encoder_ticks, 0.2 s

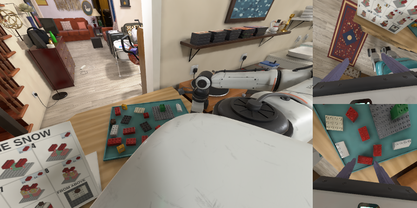R joints 84 131 -102 127 83 -74 -14, 150 -528 55, 0 -1 -100, 19 -98 1, 71. L joints -2 127 44 120 -37 99 -129, 269 259 382, 0 0 -100, 0 -100 0, 128. Torso joints 377. Base. Head -60 40. Camera 112 -74 536, 38 -66 -65, -87 -50 0
2999,3535,888,3490,2991,1207,1887,71,2020,3499,2552,3414,1625,3169,577,128,377,0,0,2048,1363,2505

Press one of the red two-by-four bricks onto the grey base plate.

2998,3530,884,3484,2992,1209,1887,71,2020,3499,2552,3414,1625,3169,577,128,377,0,0,2048,1364,2505
